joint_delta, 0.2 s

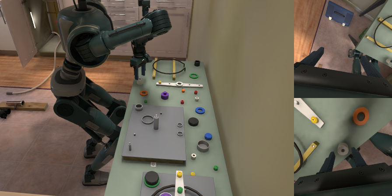R joints 112 10 -123 124 -86 55 -27, 290 -23 53, 0 0 -100, -72 -69 0, 50. L joints -17 114 25 106 113 -90 25, 387 401 249, 0 0 -100, 0 -100 0, 110. Torso joints 274. Base. Camera 145 -1172 741, 13 80 -59, 99 -16 0

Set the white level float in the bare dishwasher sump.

R485488480492476485512500 L500500500500501499500500 B500500500
